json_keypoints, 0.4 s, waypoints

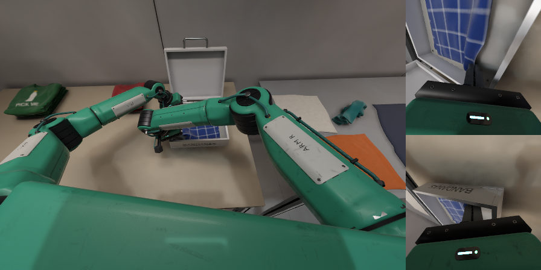R 527 169 841, 27 -45 -85, -16 86 -49, 2. L 696 201 841, 23 -46 -86, -15 85 -50, 2. Base. Head 8 55. Camera 128 13 1472, 56 8 -82, 14 -99 0
{"right": {"points": [495.0, 222.1, 943.3, 528.6, 159.3, 846.1, 525.2, 178.1, 835.3]}, "left": {"points": [668.7, 256.4, 943.8, 694.5, 210.1, 835.6, 697.9, 191.5, 846.6]}, "base": [0.0, 0.0, 0.000], "head": [0.139, 0.960]}

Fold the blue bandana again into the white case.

{"right": {"points": [494.9, 221.3, 943.5, 528.4, 159.2, 845.9, 525.3, 176.4, 836.0]}, "left": {"points": [670.9, 254.7, 943.8, 696.8, 208.2, 835.8, 700.1, 190.1, 846.4]}, "base": [0.1, -0.7, 0.000]}
